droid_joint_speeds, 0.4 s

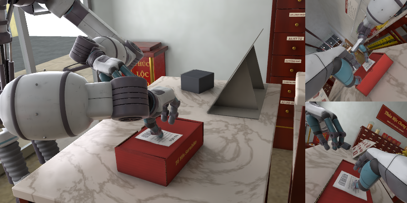R joints 62 37 -55 76 116 -66 -65, 713 -85 111, -10 42 -90, 11 91 41, 36, tips 12 27 152, 30 83 155, 6 83 155. L joints 45 33 -66 131 -16 -77 51, 572 -30 155, 57 3 -82, -77 37 -52, 30, tips 22 -33 154, 30 -83 155, 6 -83 155. Torso joints 552. Base. Camera 1080 -775 482, -46 81 -36, 88 48 -6

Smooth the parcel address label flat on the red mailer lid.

[-0.11, 0.23, -0.05, 0.53, -0.26, 0.30, 0.07, 0.61, 0.019, 0.010, 0.003, 0.000, 0.000, 0.000, 0.000, 0.000, 0.000, 0.00, 0.38, 0.14, 0.23, 0.21, 0.11, 0.04, 0.75, 0.000, 0.000, 0.000, 0.000, 0.000, 0.000, 0.000, 0.000, 0.000, 0.000, 0.000, 0.000, 0.000]
